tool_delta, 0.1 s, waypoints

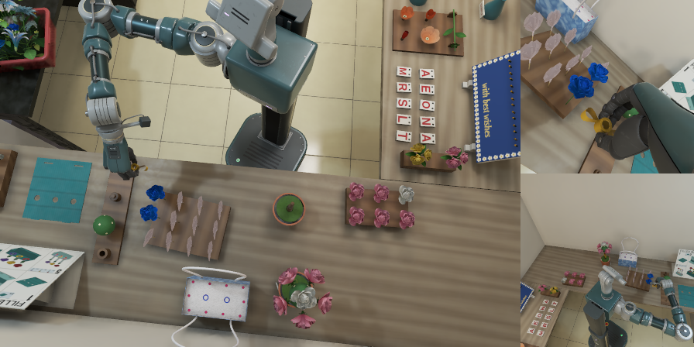R -402 1036 260, 0 100 1, 0 1 -100, 13, tips 15 32 124, 23 62 125, 6 59 125, -10 42 56, -22 41 51. Base. Camera 1238, 0 97 22, 100 0 0

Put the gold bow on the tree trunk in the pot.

R592527454500501499487t500507498i499497500m501498499r500499501l501498501 B499500500
